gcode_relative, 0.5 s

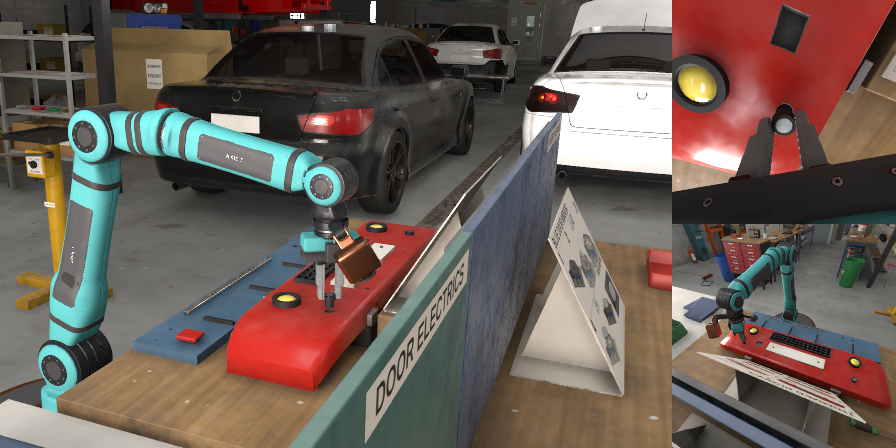R 756 26 105, 0 0 -100, 78 62 0, 23. Camera 1330 -1112 619, -43 86 -28, 89 45 2

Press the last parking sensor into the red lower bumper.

G91 G1 X0.2 Y0.5 Z-12.7 A-0.4 B-0.2 C5.1 S0.0
